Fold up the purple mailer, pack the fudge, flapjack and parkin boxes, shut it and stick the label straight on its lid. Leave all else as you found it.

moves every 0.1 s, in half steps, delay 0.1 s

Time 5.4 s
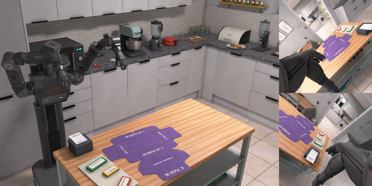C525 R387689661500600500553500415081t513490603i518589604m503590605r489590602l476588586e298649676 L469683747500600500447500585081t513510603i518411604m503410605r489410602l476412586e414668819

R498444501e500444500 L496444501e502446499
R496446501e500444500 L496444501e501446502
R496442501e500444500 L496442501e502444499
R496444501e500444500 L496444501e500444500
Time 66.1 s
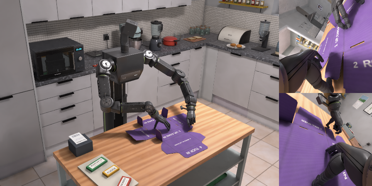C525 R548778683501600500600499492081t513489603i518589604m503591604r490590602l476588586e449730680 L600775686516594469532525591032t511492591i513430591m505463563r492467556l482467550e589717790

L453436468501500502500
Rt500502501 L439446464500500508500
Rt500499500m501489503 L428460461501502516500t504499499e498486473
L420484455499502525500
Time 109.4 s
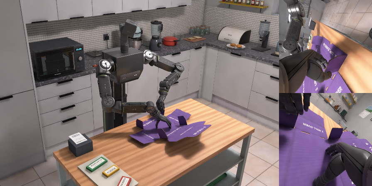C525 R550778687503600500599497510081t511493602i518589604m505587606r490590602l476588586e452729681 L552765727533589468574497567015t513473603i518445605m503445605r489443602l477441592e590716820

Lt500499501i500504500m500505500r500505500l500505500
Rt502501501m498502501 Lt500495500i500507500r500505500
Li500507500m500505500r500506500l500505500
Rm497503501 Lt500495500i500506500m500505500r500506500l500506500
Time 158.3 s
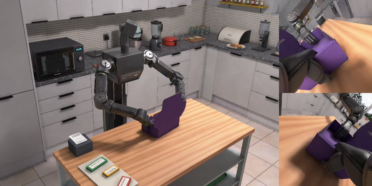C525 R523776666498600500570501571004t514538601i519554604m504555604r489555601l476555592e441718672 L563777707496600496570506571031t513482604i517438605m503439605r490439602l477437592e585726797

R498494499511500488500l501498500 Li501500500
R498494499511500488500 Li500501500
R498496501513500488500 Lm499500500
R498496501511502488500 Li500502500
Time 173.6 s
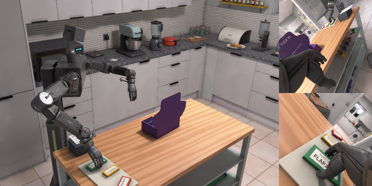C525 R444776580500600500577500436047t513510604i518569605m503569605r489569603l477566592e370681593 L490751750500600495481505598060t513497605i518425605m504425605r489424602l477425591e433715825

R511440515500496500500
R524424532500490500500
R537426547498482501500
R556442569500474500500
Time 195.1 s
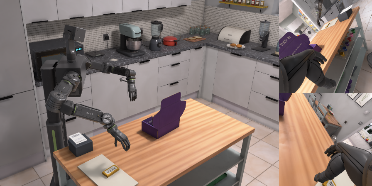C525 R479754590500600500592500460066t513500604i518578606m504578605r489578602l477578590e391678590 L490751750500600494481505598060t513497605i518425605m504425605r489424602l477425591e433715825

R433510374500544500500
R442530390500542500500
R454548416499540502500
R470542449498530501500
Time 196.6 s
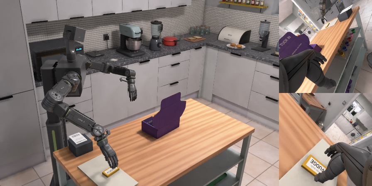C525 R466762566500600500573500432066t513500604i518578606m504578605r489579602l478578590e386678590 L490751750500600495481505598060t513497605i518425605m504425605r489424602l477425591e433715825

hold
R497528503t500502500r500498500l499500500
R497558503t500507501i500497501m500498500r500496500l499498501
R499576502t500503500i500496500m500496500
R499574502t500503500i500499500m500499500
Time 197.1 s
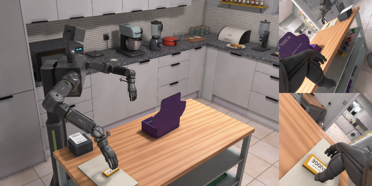C525 R466766566500600500573500431063t513503605i518578606m504578605r489577602l477577591e388679590 L489751750500600495481505598060t513497605i518425605m504425605r489424602l477425591e433715825

R499550502t500499500i500502500m500498500
Ri500501500m500499500
Rt500505500i500497500m500498500
Rt500500499i500501500m500498500r500498500l500498500
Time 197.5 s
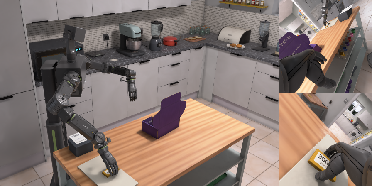C525 R467776566500600500573500432060t513504605i518577606m504575605r489575602l477576591e393682590 L490751750500600495481505598060t513497605i518425605m504425605r489424602l477425591e433715825

Rt500505500i500496500m500492500r500492500l500492500
Rt500509500i500491500m500488500r500488500l500488500
Rt500511500i500491499m500489500r500489500l500495500
Rt500503500i500491500m500495500r500495500l500496500
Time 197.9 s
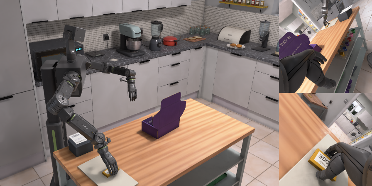C525 R467776566500600500573500432045t513511605i518570606m504567606r489566602l477566592e393682590 L490751750500600495481505598060t513497605i518425605m504425605r489424602l477425591e433715825

Ri500502500m500499500r500499500l500499500
Rt499508499i500501500m500498499r500499500
Rt500514498i500498499m500497499
R498500501i500496499m500496499r501498499
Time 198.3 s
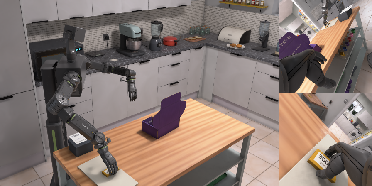C525 R467776566500600500573500432044t513511605i518568606m503566606r489565603l477565592e393682590 L490751750500600495481505598060t513497605i518425605m504425605r489424602l477425591e433715825

Rt500515498i500494500m500493499r501497499l500499500
Rt499514498i500494500m500492499l500497500
Rr500498500
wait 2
R498462501
R499424502501498502500
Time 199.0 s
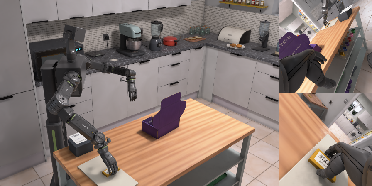C525 R467776566500600500573500432041t513513605i518567606m503566606r489566602l477562592e393682590 L490751750500600495481505598060t513497605i518425605m504425605r489424602l477425591e433715825

R500392508500490500500
R506384521500480500500
R524410553500470500500e466480504
R543442587500462500500
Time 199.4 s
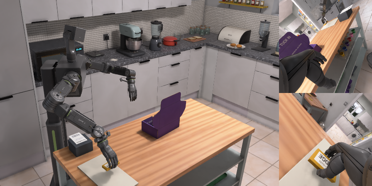C525 R467762567500600500576500435041t513512605i518567606m503566606r489565602l477562592e386677590 L489751750500600495481505598060t513497605i518425605m504425605r489424602l477425591e433715825

R560472616500460500500
R566484628500458500500
R570488634502458499500
R568488634502458499500
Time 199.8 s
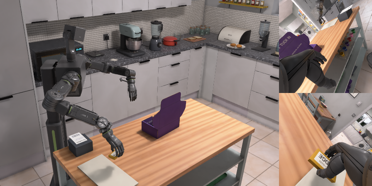C525 R477755585500600499589500455041t513512605i518567606m503566606r489565602l477562592e389678590 L490751750500600495481505598060t513497605i518425605m504425605r489424602l477425591e433715825

R568488634502458499500t498514497r500497499
R565490633500458500500
R568490634500458500500
R568488634499456498500
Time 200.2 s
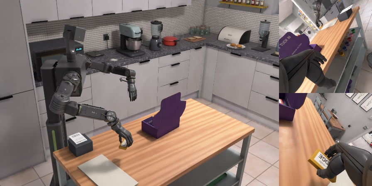C525 R487754604499600500597501474041t513512604i518566606m503565606r489565602l477562592e397681590 L489751750500600495481505598060t513497605i518425605m504425605r489424602l477425591e433715825

R568488634502456499500
R568488634502458499500
R563488633502458499500
R559488635499458498500
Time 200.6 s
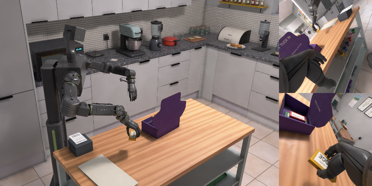C525 R500752628499600500600501501041t512512604i518566606m503565606r489565602l477562592e414689593 L490751750500600495481505598060t513497605i518425605m504425605r489424602l477425591e433715825

R552488637499458498500
R550488637499458498500e594522543
R558492631502458499500
R574496620502458499500
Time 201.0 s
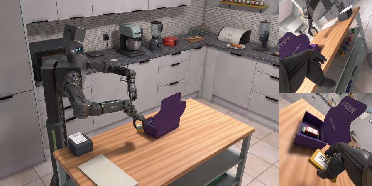C525 R508751647500600500598501521041t512512604i518566606m503565606r489565602l477562592e426693597 L490751750500600495481505598060t513497605i518425605m504425605r489424602l477425591e433715825

R592500610502458499500
R602502603499458498500
R609504599499458498500
R611504598499458498500
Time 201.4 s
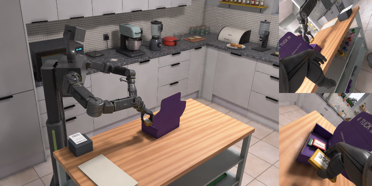C525 R521751666499600500590501544041t512512604i518566606m503565606r489565602l477562592e443696609 L490751750500600495481505598060t513497605i518425605m504425605r489424602l477425591e433715825

R611506598501458498500
R606504594501460498500
R575504567501472498500
hold
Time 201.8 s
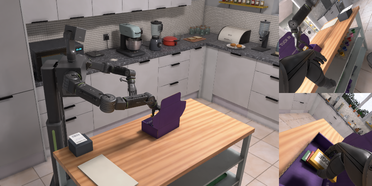C525 R540752681499600500577501564041t512512604i518566606m503565606r489565602l477562592e459699629 L490751750500600495481505598060t513497605i518425605m504425605r489424602l477425591e433715825

hold
R500498500
hold
R498498499
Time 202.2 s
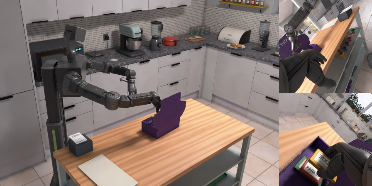C525 R545753686500600500572500569041t512512604i518566606m503565606r489565602l477562592e463700637 L489751751500600494481505598060t513497605i518425605m504425605r489424602l477425591e432715826

hold
R498504501
R496528499499498498500
R496556499500494500500
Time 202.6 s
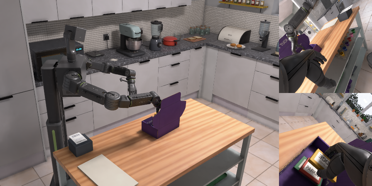C525 R545753686500600500572500569041t512512604i518566606m503565606r489565602l477562592e463700637 L490751751500600494481506598060t513497605i518425605m504425605r489424602l477425591e432715825

R494574500500494500500
R494574500500494500500
R496562499
R496548499t500511499i499496499m501494498r500499500
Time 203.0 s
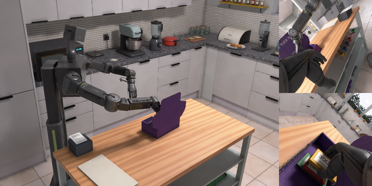C525 R545763686500600500570500571041t512512604i518566606m503565606r489565602l477562592e462705640 L490751751500600494481505598060t513497605i518425605m504425605r489424602l477425591e432715825

R496528499t500504500i500499500m500498500
R496514499t500499500i500501500m500501500r500501500l500501500
Rt500499500i500502500m500502500l500502500
Rt500499500i500502500m500502500r500502500l500503500
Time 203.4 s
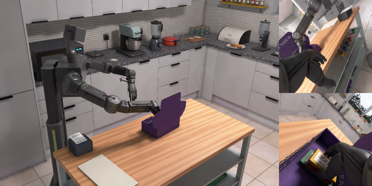C525 R545769686500600500570500572043t513510604i517567606m503566606r489566602l477562592e462709642 L490751751500600494481505598060t513497605i518425605m504425605r489424602l477425591e432715825

Rt500499500i500503500m500503500r500503500l500503500
Rt500495500i500505500m500507500r500506500l500507500
Rt500495500r500506500l500509500
Rt500497500
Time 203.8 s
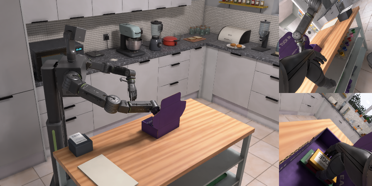C525 R545769686500600500570500572054t513506604i517572605m503572606r489572602l477571592e462709642 L490751751500600494481505598060t513497605i518425605m504425605r489424602l477425591e432715825

Rm500501500
hold
Rt500501500l500501500
hold
Rl500501500
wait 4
R496498499
R495498497
hold
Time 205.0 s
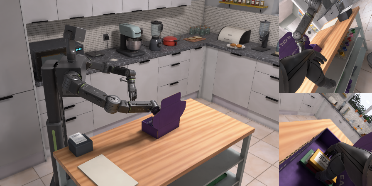C525 R545769686500600500570500572055t513506604i517573605m503573606r489573602l477575592e462709642 L490751751500600494481505598060t513497605i518425605m504425605r489424602l477425591e432715825

hold
hold
R496470501e505480494 L500492506492490494500t500501500i500499500m500499500r500499500l500499500
R494440502 L504488513486478488500m500498500r500498500
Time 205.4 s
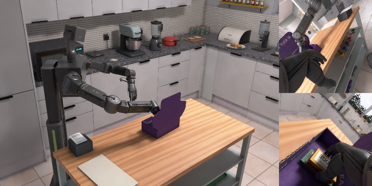C525 R544769686500600500570500572055t513506604i517573605m503573606r489573602l477575592e462709642 L490751751500600494481506598060t513497605i518425605m504425605r489424602l477425591e432715825

R489406505501500498500 L506482519480470483500t500501500i500499500
R481392512504502493500t500499500i500501500m500501500r501501500l500501500 L506482521478466482500t500501500i500498500l500498500
R463396524512506484500 L506482521476466482500t500501500m500499500
R448412535519510473500t500498500i500502500m500502500r500502500l500502499 L508482519476466482500t500502500m500499500r500499500l500497499
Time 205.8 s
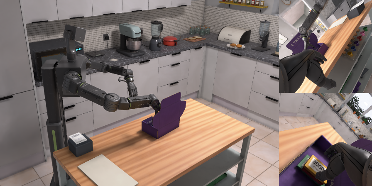C525 R543755687503600501570498571056t513505604i517573605m503574606r489574602l477575592e462703636 L491749753510598485467518593063t512498605i518423606m504423605r489422602l477422591e426715830

R434426543525514465500 L508482519476466482500t500501500m500499500
R425434550528514462500t500497500i500502500m500502500r500502500l499503499 L507482517475466480500t500501500i500499500m500498500r500498500
R421436555528514462500t500498500i500502500l499503499 L508482519475464480500t500501500
R419438558530512462500t500498500i500502500m500502500r500502500l499504499 L508484519478464482500i500498500l500499499
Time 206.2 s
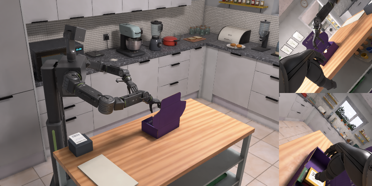C525 R533742695524596514573473563061t512503604i518576605m503576605r490576602l477577591e453701621 L494746756526593474451536579066t512500605i518422606m504421605r489421602l477420590e416715836

R421438557530512460500 L508484519478466482500t500501500i500499500
R423438557530514460500t500498500i500502500m500502500r500502500l500503499 L505484517478466482500t500501500i500499500m500499500r500499500l500498499
R424438554530514460500 L507482517475466480500
R424438554530516460500t500498500i500502500m500502500r500502500e466580510 L505482517475466480500t500501500i500499500m500498500r500498500
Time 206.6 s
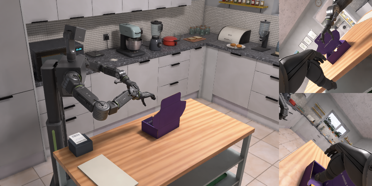C525 R522733704543587524569451553064t512501604i518578606m503578606r489578602l477580590e448707617 L495743759539587469442549565068t512501604i518420606m504420605r489420602l477421590e411716837

R426440554529516458500l500501500e469582522 L507484517475466480500m500499500r500499500
R426440554529516458500t500498500i500502500m500502500r500502500l500501499 L507484517478466482500t500502500i500499500m500499500r500499500l500497499
R426440554529516458500 L507484517478466482500t500501500m500499500r500499500
R426440554529516458500t500498500i500502500m500502500r500502500l500503499 L507486517478466482500
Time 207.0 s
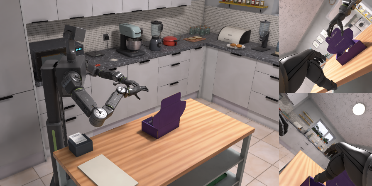C525 R510721714566568533557427536069t512499604i518580606m503580606r489580602l477579590e441723621 L497740762555576467437564544071t512503604i518419606m503419605r489418602l477419589e400729832

R426442554530516460500r500502500 L504490513483474486500
R432444552528516460500
R450460536520512471500
hold
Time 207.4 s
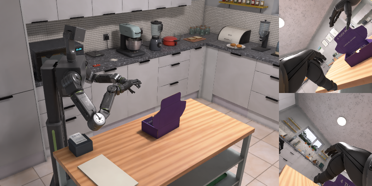C525 R500712722580549536544413521072t512497604i518581606m503581606r489582602l477582589e438734630 L498738763563571468437571532072t512503604i518419606m503418605r489418602l477418589e395737826

R490494507 L500500500
hold
R498500499
hold
